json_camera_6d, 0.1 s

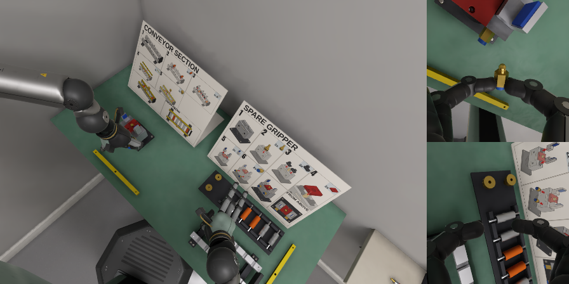R 12 215 745, -4 -32 95, 73 -66 -19, 30, tips 0 -25 129, 23 102 129, 0 23 131, -23 103 129. L -302 18 806, 6 34 94, 99 12 -11, 8, tips 0 16 129, 23 -94 136, 0 -9 131, -23 -92 137. Base. Camera 888, 11 -37 -92
{"right": {"position": [0.012, 0.215, 0.745], "rotation": [-0.684, -0.682, -0.258, 0.728, -0.659, -0.188], "gripper": 0.030, "thumb": [0.000, -0.025, 0.129], "index": [0.023, 0.102, 0.129], "middle": [0.000, 0.023, 0.131], "ring": [-0.023, 0.103, 0.129]}, "left": {"position": [-0.302, 0.018, 0.806], "rotation": [0.153, -0.933, 0.327, 0.987, 0.124, -0.106], "gripper": 0.008, "thumb": [0.000, 0.016, 0.129], "index": [0.023, -0.094, 0.136], "middle": [0.000, -0.009, 0.131], "ring": [-0.023, -0.092, 0.137]}, "base": [0.000, 0.000, 0.000]}

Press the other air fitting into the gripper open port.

{"right": {"position": [0.012, 0.215, 0.746], "rotation": [-0.684, -0.683, -0.257, 0.728, -0.659, -0.188], "gripper": 0.030, "thumb": [0.000, -0.025, 0.129], "index": [0.023, 0.102, 0.129], "middle": [0.000, 0.024, 0.130], "ring": [-0.023, 0.103, 0.130]}, "left": {"position": [-0.345, -0.007, 0.805], "rotation": [0.401, -0.844, 0.356, 0.913, 0.336, -0.231], "gripper": 0.000, "thumb": [0.000, 0.008, 0.125], "index": [0.023, -0.096, 0.135], "middle": [0.000, 0.005, 0.122], "ring": [-0.023, -0.091, 0.138]}, "base": [0.000, 0.000, 0.000]}
